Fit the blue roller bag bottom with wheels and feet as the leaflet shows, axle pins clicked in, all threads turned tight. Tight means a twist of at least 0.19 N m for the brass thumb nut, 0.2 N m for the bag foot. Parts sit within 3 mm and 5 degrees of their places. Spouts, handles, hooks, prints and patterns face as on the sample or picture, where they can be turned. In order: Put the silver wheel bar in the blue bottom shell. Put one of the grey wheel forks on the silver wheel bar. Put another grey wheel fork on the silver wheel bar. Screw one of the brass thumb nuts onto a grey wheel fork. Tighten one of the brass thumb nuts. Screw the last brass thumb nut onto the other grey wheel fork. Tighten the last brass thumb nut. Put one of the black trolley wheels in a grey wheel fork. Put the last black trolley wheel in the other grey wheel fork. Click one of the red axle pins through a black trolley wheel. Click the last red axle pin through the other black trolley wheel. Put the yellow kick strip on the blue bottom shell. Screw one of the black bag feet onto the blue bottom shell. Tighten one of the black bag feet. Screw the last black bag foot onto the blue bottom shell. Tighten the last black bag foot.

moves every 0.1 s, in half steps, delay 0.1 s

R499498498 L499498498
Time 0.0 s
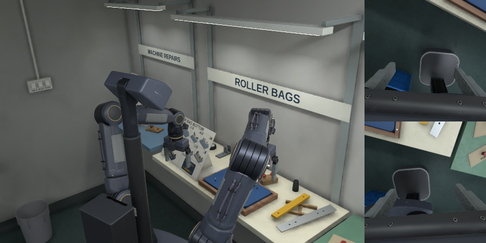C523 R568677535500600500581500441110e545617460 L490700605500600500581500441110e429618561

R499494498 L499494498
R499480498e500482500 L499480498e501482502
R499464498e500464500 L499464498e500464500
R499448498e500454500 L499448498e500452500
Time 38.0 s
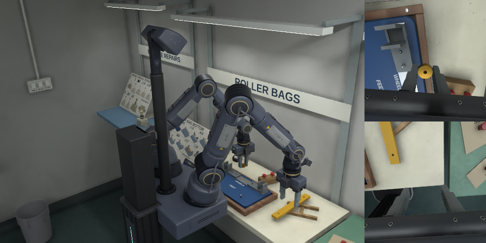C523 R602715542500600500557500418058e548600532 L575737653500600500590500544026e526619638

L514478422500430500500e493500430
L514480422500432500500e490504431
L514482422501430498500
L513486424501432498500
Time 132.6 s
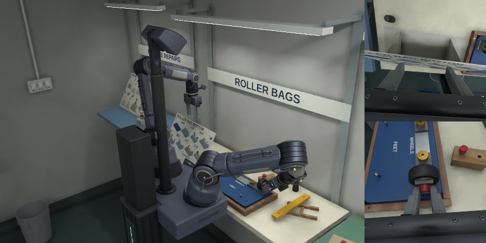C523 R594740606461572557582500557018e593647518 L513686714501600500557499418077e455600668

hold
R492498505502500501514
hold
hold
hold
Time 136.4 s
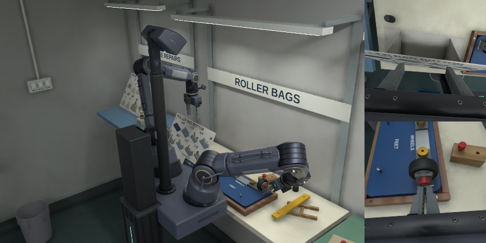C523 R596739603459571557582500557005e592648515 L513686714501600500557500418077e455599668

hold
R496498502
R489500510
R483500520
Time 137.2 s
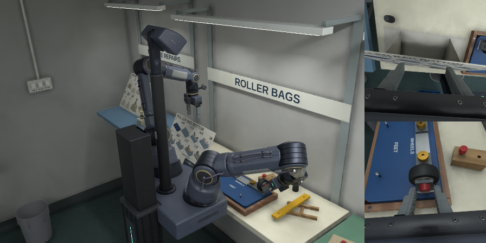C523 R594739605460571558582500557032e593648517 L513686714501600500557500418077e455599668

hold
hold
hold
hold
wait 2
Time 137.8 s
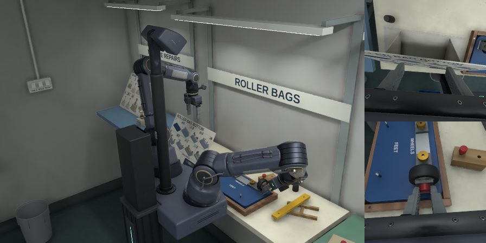C523 R594739606460571558582500557018e593648517 L513686714501600500557500418077e455599668

hold
hold
hold
hold
R497500501
hold
hold
R497500501500500500514
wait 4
R498498499
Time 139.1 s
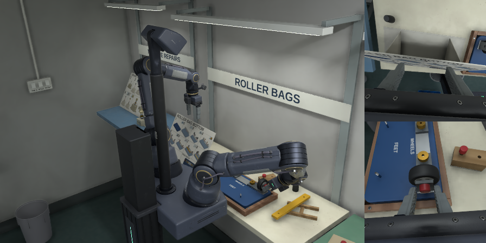C523 R594740606459571558582500557032e593648517 L513686714501600500557500418077e455599668

R503498490
R514496476
R519496472501500498475
hold
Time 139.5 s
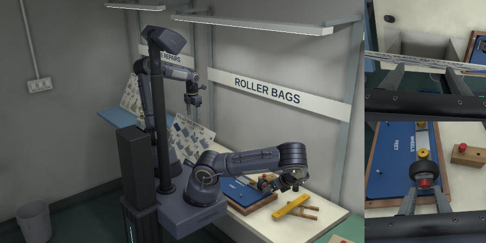C523 R596739603460571558582500557032e592648516 L513686714501600500557500418077e455599668

R503498495500500500500
hold
hold
hold
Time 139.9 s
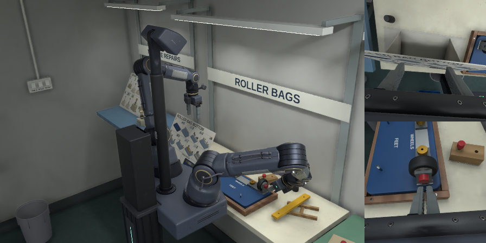C523 R597739602460571558582500557004e591648514 L513686714501600500557500418077e455599668

R493500503
R489500510
R487500513
R490500513
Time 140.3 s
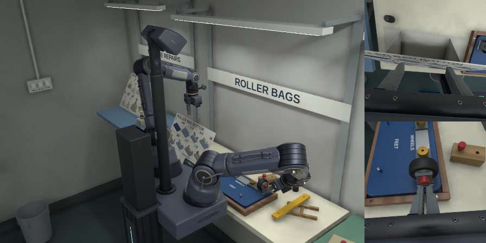C523 R596739603460571558582500557004e592648515 L513686714501600500557500418077e455599668

R490500513
R486500515
R481500519
R479500523
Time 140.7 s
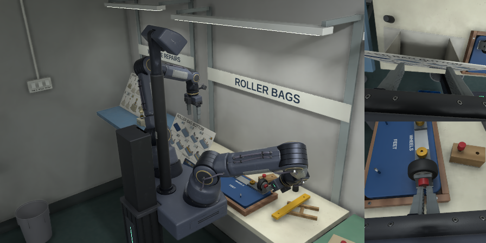C523 R596740604460572558582500557004e592648516 L513686714501600500557500418077e455599668

R477498523
R477496523
R480496518
R488494509
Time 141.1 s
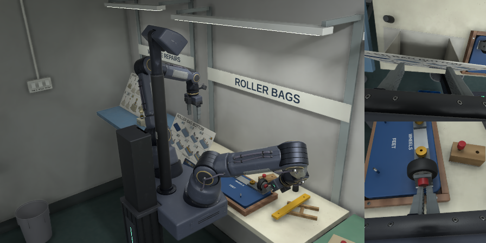C523 R596740604461572557583500556004e592647517 L513686713501600500557500418077e456599668

R493494500
R499494495
R501496491503500502528
R501498494502500501500
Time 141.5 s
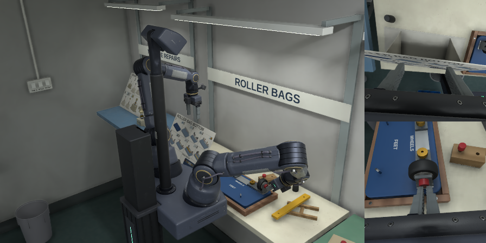C523 R596739604460571557582500557004e592647516 L512686714501600500557499418077e455599668

hold
hold
hold
hold
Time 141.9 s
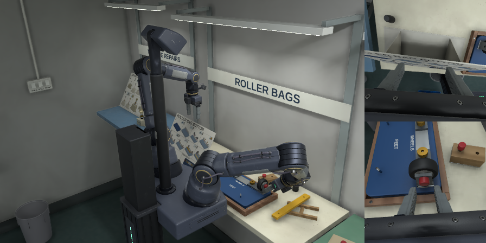C523 R596739603460571558582500557032e592648515 L513686714501600500557500418077e455599668

R494500506
R485500517
R481500519500500500477
hold
hold
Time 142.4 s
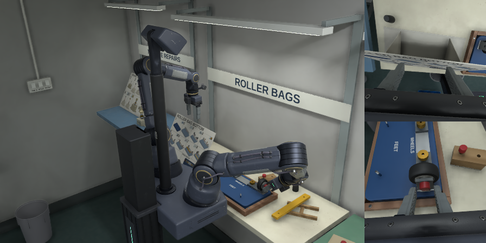C523 R594739605460571558582500557032e593648516 L513686714501600500557500418077e455599668

hold
hold
hold
hold
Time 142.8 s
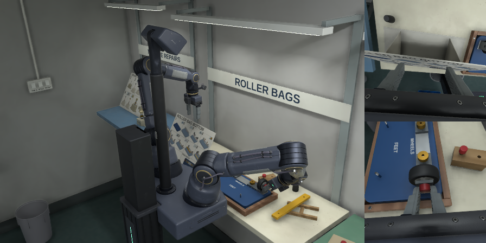C523 R594739606460571558582500557018e593648517 L513686714501600500557500418077e455599668

hold
R499498497
R501498494
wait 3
R499498502
R495498504500500500514
R494498506
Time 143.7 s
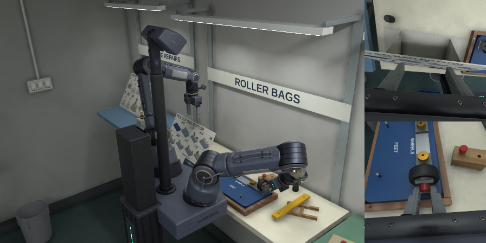C523 R594739605460571558582500557018e592648516 L513686714501600500557500418077e455599668

hold
hold
hold
R497500501
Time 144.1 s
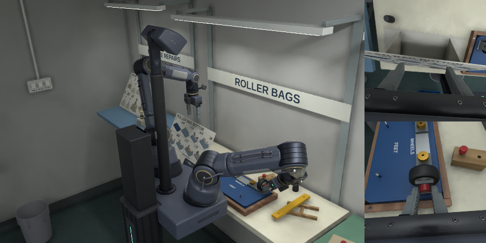C523 R594739606460571558582500557029e593648517 L513686714501600500557500418077e455599668

hold
hold
hold
R509486485 L522492478493492503465
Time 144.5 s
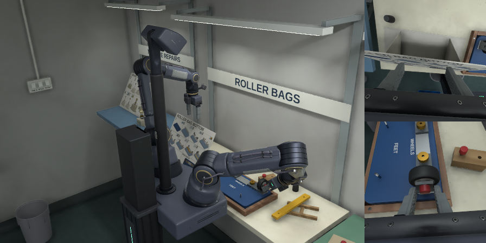C523 R594740606460571558582500557032e593648517 L513686714501600500557500418077e455599668

R521472466498502499500 L547486456484484507500
R530462446488518500500 L574480435479478508500
R527462435479538504500 L585480425474474508500
R519462425471554506500 L588478420473472510500
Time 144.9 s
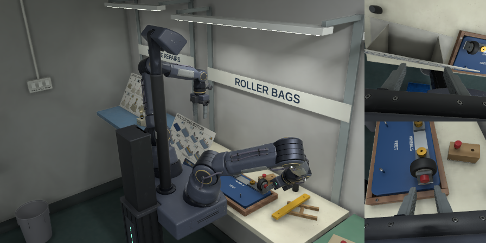C523 R598734598464574557587503550032e589643514 L524683705497599489567494426063e460600671

R513466419465560507500 L587476421473472510500
R508470416464562506500 L591478422473472510500
R506472413464564506500 L592484420472472509500
R503472413464562506500 L591500422473472507500
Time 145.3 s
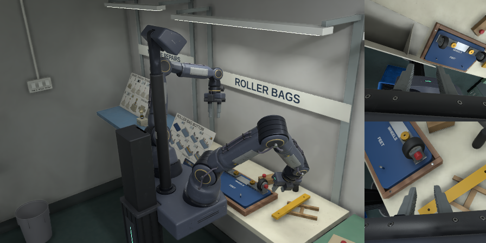C523 R601728582484585549599514508032e574623515 L543679689494595470581487443042e474604677

R501470412463562508500 L588516422474472508500
R499472416465562507500 L582540430474472508500
R500472411464562506500 L577558434472472509500
R498470410464562506500 L568572441472470509500e566550530
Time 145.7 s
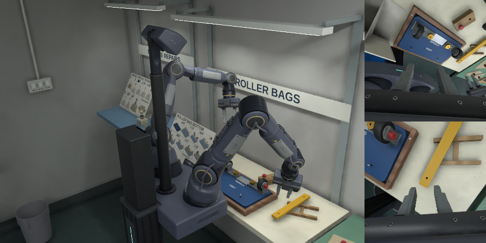C523 R602722564498595530591515460032e559608522 L561684673496587451591483462042e489609681

R498468410463562508500 L566580444474470508500
R496470414465560507500 L565586446474470508500
R497474424468554507500 L565586446474470508500
R497484454482534503500 L563584449474472508500
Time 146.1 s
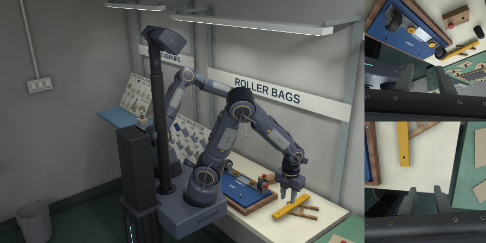C523 R602716546501600506565504424032e549602527 L575700661502576435598485485042e503620686

R498492480 L564586447473470507500
R498500496497502501500 L565584450473470507500
R497500501 L565584450474470508500
L564584452474472508500
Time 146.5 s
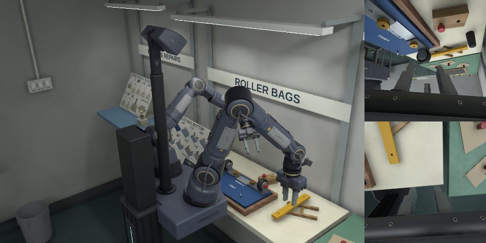C523 R602715542500600500557500418032e548601528 L589718650511563423599491507042e515635690

L557586455475472506500
L543582467480476507500
L527572481486482503500
L511546493
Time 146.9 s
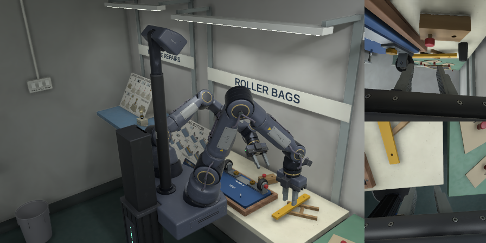C523 R602715542500600499557500418032e548601528 L600734642522551417597500525042e525653691

hold
hold
L497498501500500500500
hold
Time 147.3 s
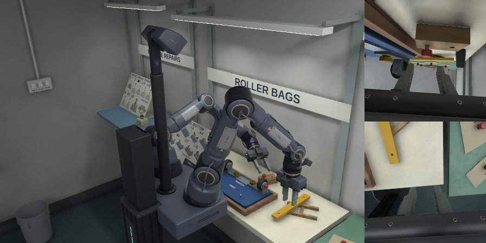C523 R602715542500600500557500418032e548601528 L601738641524550417596500528042e526659692

hold
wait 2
L496498502
L495498504
hold
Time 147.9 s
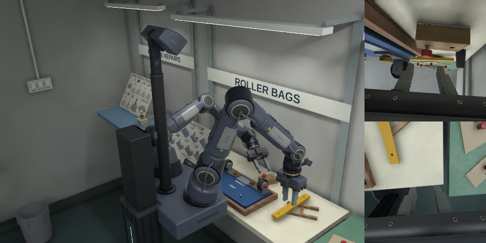C523 R602715542500600500557500418032e548601528 L601738642524550417596500527042e527659692

L497498501
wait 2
L497514501
L499528502
L499530502500498500500
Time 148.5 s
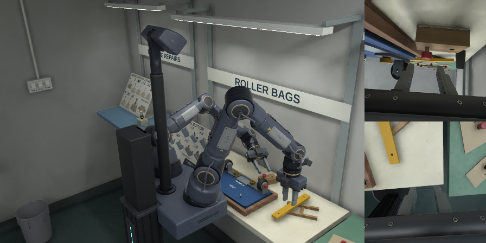C523 R602715542500600500557500418032e548601528 L600740642524550417596500527042e527659692

L497522501
hold
L497502501
hold
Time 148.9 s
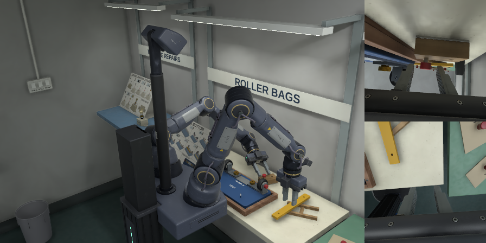C523 R602715542500600500557500418032e548601528 L600744642524550417596500528042e527663692

L498500499500500500467
hold
hold
L497498501
hold
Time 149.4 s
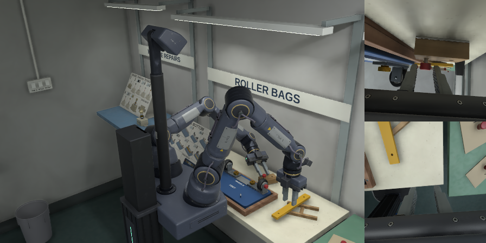C523 R602715542500600500557500418032e548601528 L600744642524550417596500528022e527663692

hold
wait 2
L497474501
L497448501501502498500
L497418501502508489500
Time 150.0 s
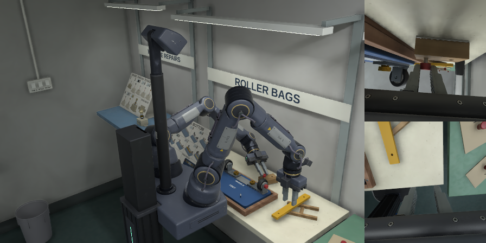C523 R602715542500600500557500418032e548601528 L600743642524550417596500528018e527662692

L493410500501518479500
L475418511501532463500
L454438526502544450500
L437474539502548443500
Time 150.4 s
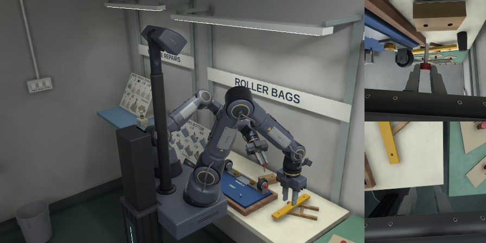C523 R602715542500600500557500418032e548601528 L599727643521548415598486516018e523652693

L426498546503550441500
L422510549502550443500
L422508549502550443500
L423506554503550441500
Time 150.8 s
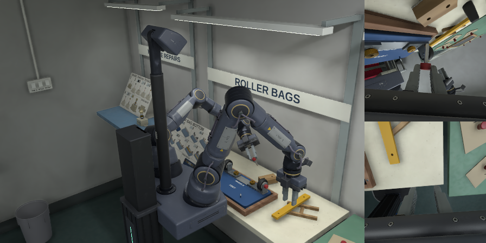C523 R602715542500600500557500418032e548601528 L585724652509543410584449484018e515654701

L427500556503550444500
L430496558503550444500e463514527
L431494561503550441500e461510526
L432496562503550441500
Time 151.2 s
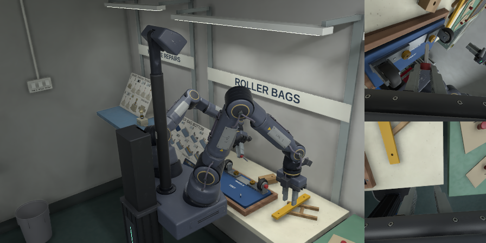C523 R602715542500600500557500418032e548601528 L570725663495544410547422459018e507657707

L431500561504550442500
L427506556504550442500
L425512548503548444500
L424528534502550443500
